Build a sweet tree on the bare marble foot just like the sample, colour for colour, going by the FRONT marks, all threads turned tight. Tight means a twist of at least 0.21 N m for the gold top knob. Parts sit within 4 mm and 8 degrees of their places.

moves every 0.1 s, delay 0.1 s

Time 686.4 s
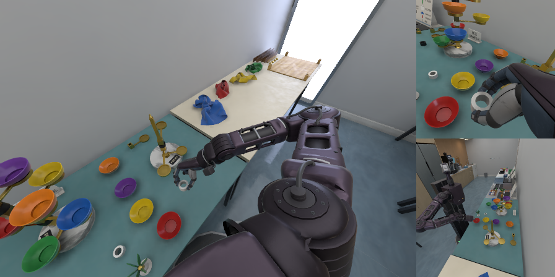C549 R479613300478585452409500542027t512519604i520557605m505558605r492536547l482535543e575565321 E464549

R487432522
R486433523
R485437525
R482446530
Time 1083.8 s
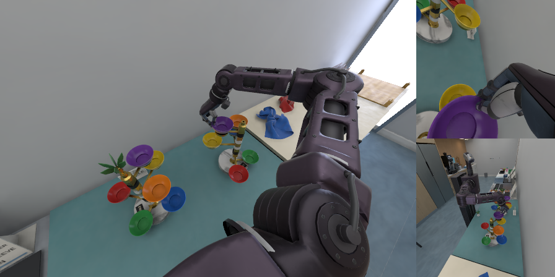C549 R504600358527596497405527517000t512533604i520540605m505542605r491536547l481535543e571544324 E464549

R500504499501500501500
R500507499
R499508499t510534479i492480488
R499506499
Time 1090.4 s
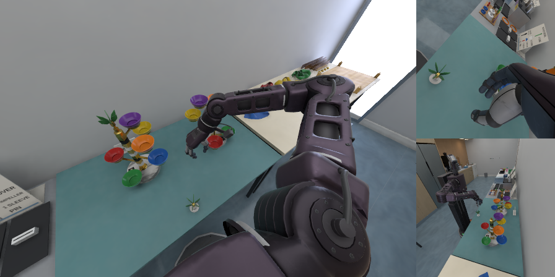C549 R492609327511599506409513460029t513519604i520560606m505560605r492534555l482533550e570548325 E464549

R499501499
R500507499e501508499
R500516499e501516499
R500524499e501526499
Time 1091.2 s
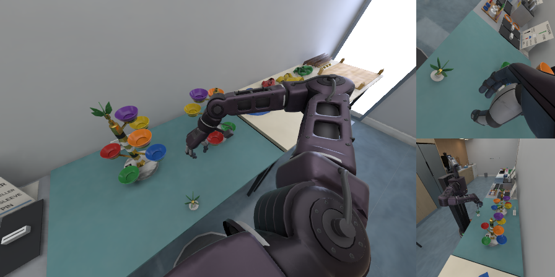C549 R492609327511599506409513459029t513519604i520560606m505560605r492534555l482533550e570548325 E464549

R499502499
hold
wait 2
Rt500499500i500502500m500498499
Rt500491501i499511501m499489493
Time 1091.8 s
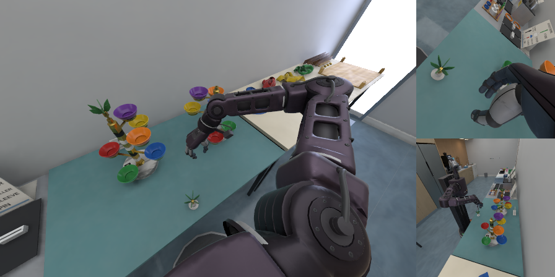C549 R492609327511599506409513460029t513519604i520560606m505560605r492534555l482533550e570548325 E464549

Rt500481501i497521501m499480479
Rt500475499i496524498m500482468
Rt500479498i495517497m501489471
Ri496509497m501496482
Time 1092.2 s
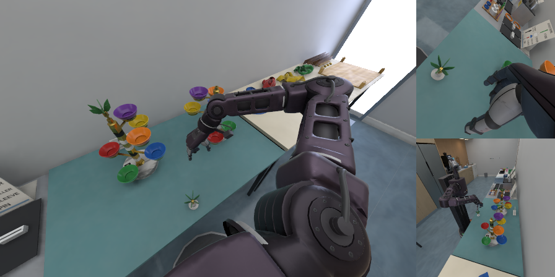C549 R492609327511599506409513460051t513497605i516583606m504538577r492534555l482533550e570548325 E464549

Ri497503499m500498493
Rm500500495
hold
hold
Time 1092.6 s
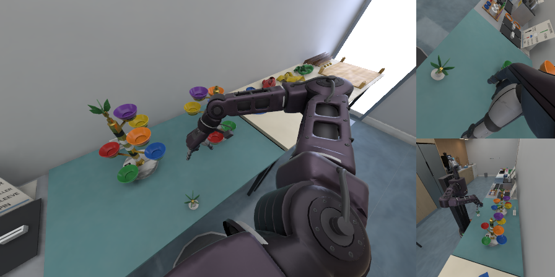C549 R492609327511599506409513460060t513489603i513588604m505536564r492534555l482533550e570548325 E464549

hold
R498504494500497501500t500512501i500494501
R497510486499493501500t500517501i500488501
R494519475498487502500t500515501i500487501
R491526465498482503500t500513500i500487500
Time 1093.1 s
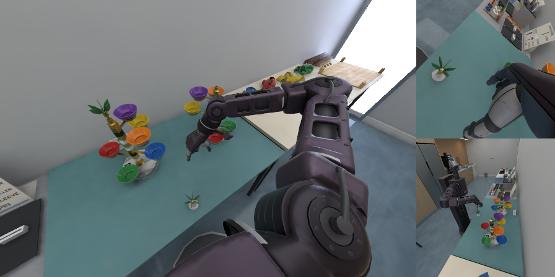C549 R491611325510599506411512456047t513500604i513582605m505537563r492534555l482533550e570549325 E464549

R488534455497476504500t500506500i500488500
R487538448496473505500t500505500i500495500e471516514
R487538449495473504500t500499500i500499500e466517515
R489532456495477504500t501509499i501492499m500500499r500500499l500500499
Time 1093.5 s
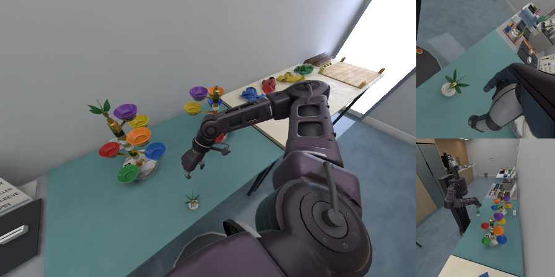C549 R488623310505600505426506433029t513511604i513567605m505537563r492534555l482533550e562553330 E464549

R491524467496483503500t500503500i500497500r500499500
R494517477498488502500t501511499i501489499m500500499r500500499
R497508488t499498500i499502500m500500501r500500501
R499503495m500500501l500500501
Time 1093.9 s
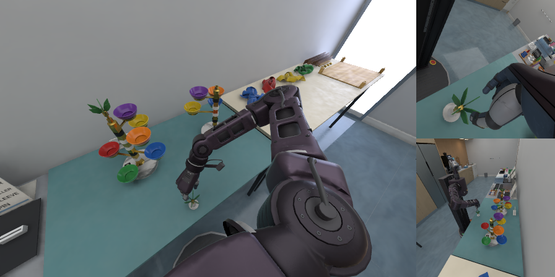C549 R484632297500600500445500417020t513517604i513562605m505537562r492534555l482533550e552559333 E464549

hold
hold
hold
hold
R500504499500499500500t500504500i500496500
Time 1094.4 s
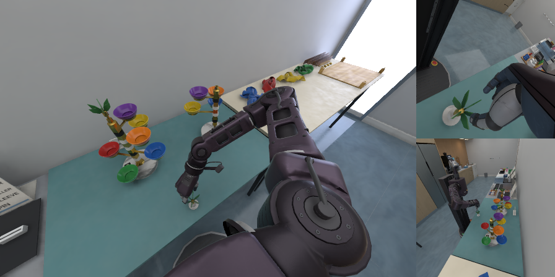C549 R484633296500600500446500416024t512514604i512565605m505537563r492534556l482533550e551559333 E464549

R500509499t501509499i501492499m500500499r500500499l501500499
R500517499t500503500i500497500m500500499l501500500
R499523500t501510499i501491499r500500499l500500499
R499525499499499499500t500499501i500501501m500500501l500501500
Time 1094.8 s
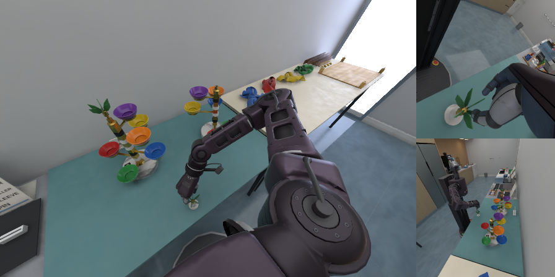C549 R484637296500600500447500415016t513519604i513560605m505537562r492534555l482532550e550561333 E464549

R499523499t500497501i500503501m500500501
R500519499r500500501
R500515499e496506500
R500510499l500499500e497504500
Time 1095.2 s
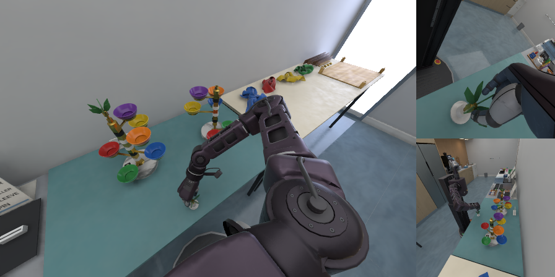C549 R484646296501600499448499415018t513518605i513561606m505536563r492534555l482533550e547566333 E464549

R499506499e497500501
R499503500e500501500
hold
R500500499
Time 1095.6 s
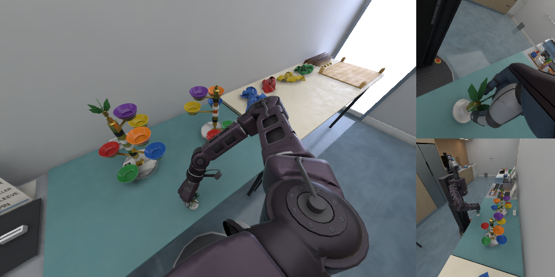C549 R484648296501600499448500415019t513518605i513561606m505536563r492534556l482532550e546567333 E464549

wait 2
Rt500506500i500494500
hold
Rt500506500i500494500
Rt500505500i500494500
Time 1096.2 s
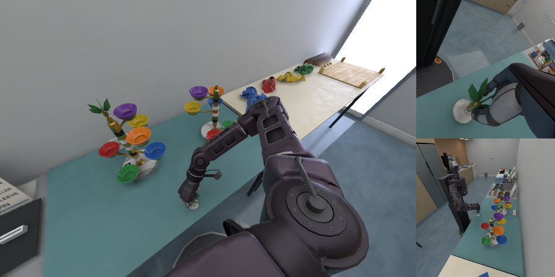C549 R484648296501600499448500415013t513522605i513557606m505536563r492534556l482532550e546567333 E464549

Rt500504500i500494500
Rt500505500i501494500
Rt500506500i501493500
Rt500505498i501494498r500500499
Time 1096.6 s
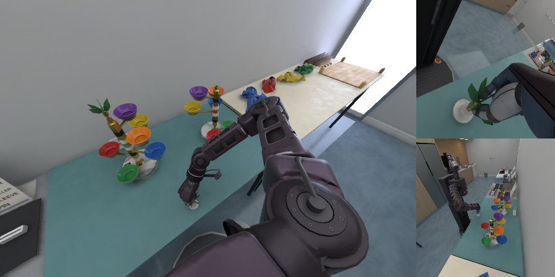C549 R484648296501600499448500415006t513526605i513552606m505536563r492534556l482532550e546567333 E464549

Rt500510496i501489495m500500498r500500498l500501498
Rt501516494i502485493m500500497r500500497l501500498
Rl501501498
Rt502514495m500500497r500500498l501501498
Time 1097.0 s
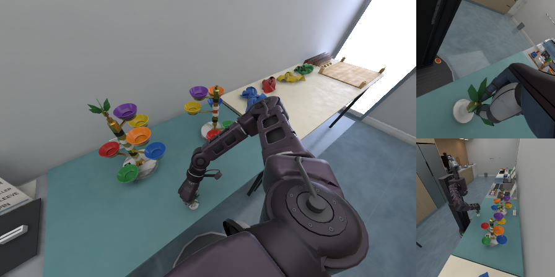C549 R484648296501600499448500415002t512528604i513548605m505537561r492534554l482533548e546567333 E464549

Rr500500498
Rm500500497r500500498l500500498
hold
Rm500500497r500500498l500500498
R499496499
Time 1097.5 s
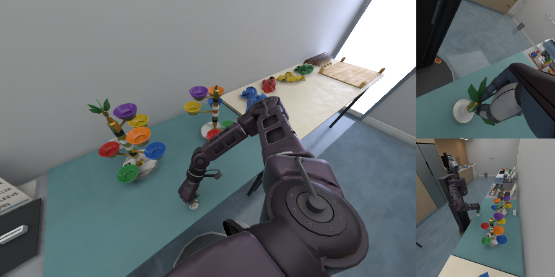C549 R484648296501600499448500415002t512528604i513548605m505537557r492534551l482534546e546567333 E464549

R500490499m500500498r500500498l500500498
R500480500
R501471502501502500500t503514495i502487495m500501498r500501498l500501499
R501461507501504500500
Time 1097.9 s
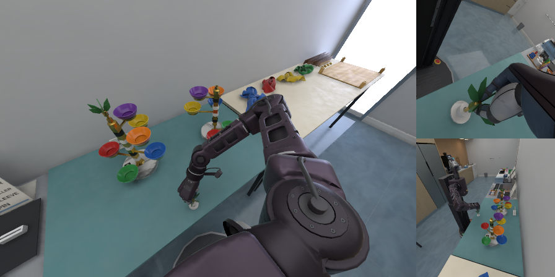C549 R484643296501600499448500415002t512528604i513548605m505537554r492534549l482534543e547566333 E464549

R503452514500507500500
R505446522500511500500e531472492
R506442528500514500500e536471489
R507439532500516500500e535474485
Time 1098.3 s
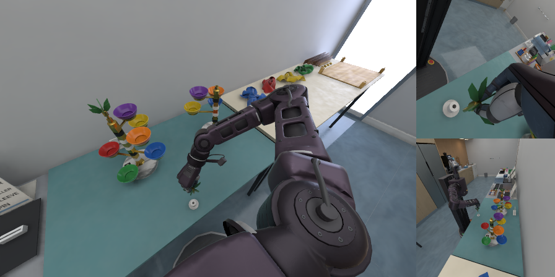C549 R486625302500600500439500421002t513528604i513548605m505538553r492535548l482535543e556557332 E464549

R508439534499517500500e534479483
R508438536500518500500e531480483
R508438536500518500500
R508437536500518499500
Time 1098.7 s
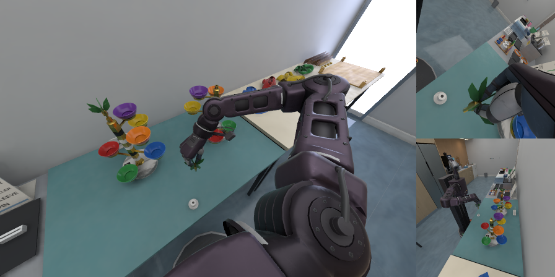C549 R489602315499600500423500436002t513528604i513548605m505538553r492535548l482535543e568548326 E464549

R508439536500518499500
R509442539500519499500
R509448543500521500500
R511458549500524500500
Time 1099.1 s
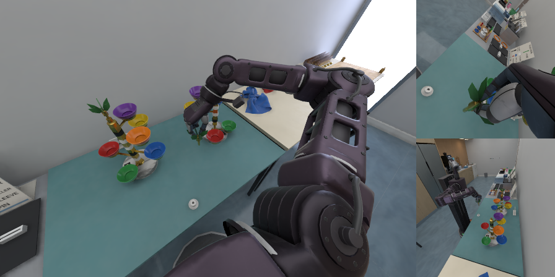C549 R492580329500600500410500456002t513528604i513548605m505538553r492535548l482535543e574543322 E464549

R513468556500527500500
R514478562500530499500e500493499
R515485566501532499500e497493501
R516489569501534499500e494493503
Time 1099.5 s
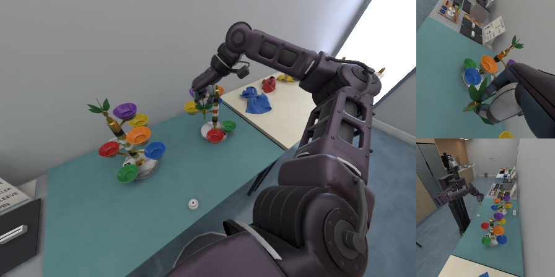C549 R497569350500600499401499490002t513528604i513548605m505538553r492535548l482535543e574541321 E464549

R516491570501534499500e488491506
R516491570501534499500
R516491569502534499500
R515492567502533499500
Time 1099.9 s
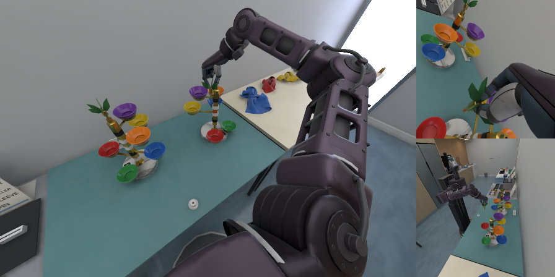C549 R503564376500600499405500533002t513528604i513548605m505538553r492535548l482535543e570537323 E464549

R515494563502532499500
R512498553502527499500
R509502541502521499500
R505505525501513499500
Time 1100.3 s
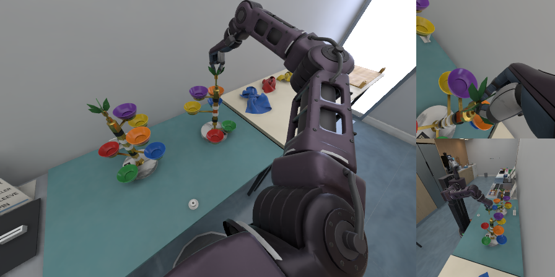C549 R509563398500600499424500565002t513528604i513548605m505538553r492535548l482535543e560534328 E464549

R503506514501507499500
R501505505
hold
hold
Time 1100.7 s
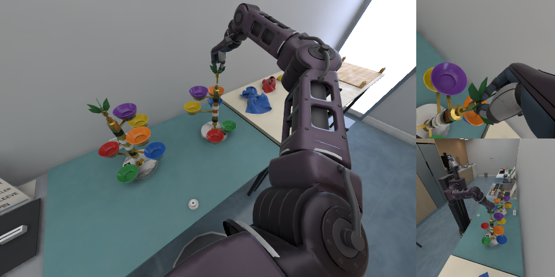C549 R510565404500600500430500572002t513528604i513548605m505538553r492535548l482535543e556534330 E464549

hold
R499503498502500501500
R499506498502500503500
hold
R500502498
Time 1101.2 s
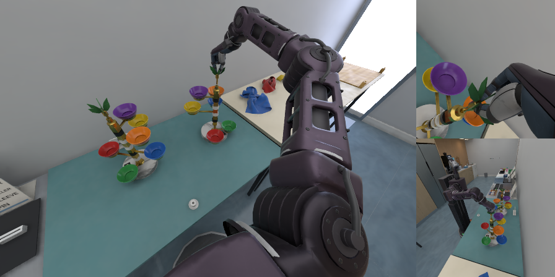C549 R510566404499600501430498572002t513528604i513548605m505538553r492535548l482535543e557535329 E464549

hold
hold
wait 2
R500501499
R500503498
